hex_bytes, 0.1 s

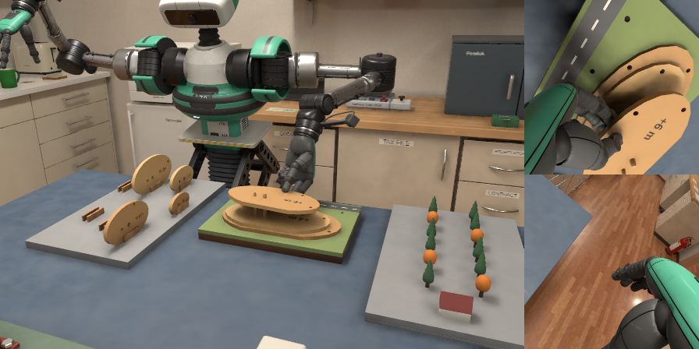R -660 129 1258, -1 100 0, -36 0 -93, 96, tips 15 -12 123, 21 106 124, 4 106 125, -13 107 122, -28 104 102. L 44 367 898, -57 26 -78, -20 -96 -18, 2, tips 17 -48 122, 22 -66 127, 4 -64 126, -10 -40 66, -21 -39 60. Base. Camera 453, -1 35 94, 100 2 0

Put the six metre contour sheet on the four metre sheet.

800800800800800800000800800800800800800800800800800800800800800800800800800800800800FFF80D85A8268007CD80D8007DA80D800800800800800800800800800
